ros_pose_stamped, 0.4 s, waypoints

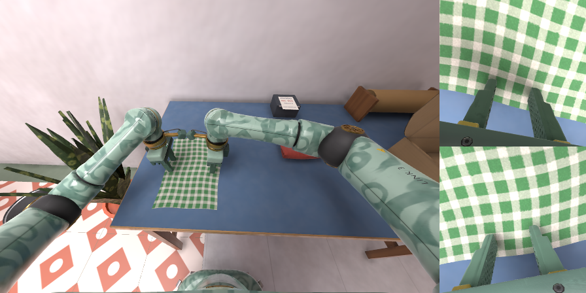R 494 28 823, 0 13 -99, 100 -1 0, 41. L 501 187 823, 1 -12 -99, -100 0 -1, 40. Base. Head 0 49. Camera 177 0 1293, 66 0 -75, 0 -100 0
right_pose: {position: {x: 0.4938, y: 0.0278, z: 0.8234}, orientation: {x: -0.710, y: -0.701, z: -0.045, w: 0.045}}
right_gripper: {position: 0.0409}
left_pose: {position: {x: 0.5007, y: 0.1873, z: 0.8232}, orientation: {x: 0.704, y: -0.708, z: 0.045, w: 0.039}}
left_gripper: {position: 0.0400}
base: {forward: 0.0000, left: 0.0000, turn_left: 0.000}
head: {pan: 0.001, tilt: 0.851}

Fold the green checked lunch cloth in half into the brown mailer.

right_pose: {position: {x: 0.4934, y: 0.0280, z: 0.8146}, orientation: {x: -0.710, y: -0.701, z: -0.046, w: 0.045}}
left_pose: {position: {x: 0.5004, y: 0.1863, z: 0.8145}, orientation: {x: 0.704, y: -0.708, z: 0.046, w: 0.038}}
base: {forward: 0.0000, left: 0.0001, turn_left: 0.000}
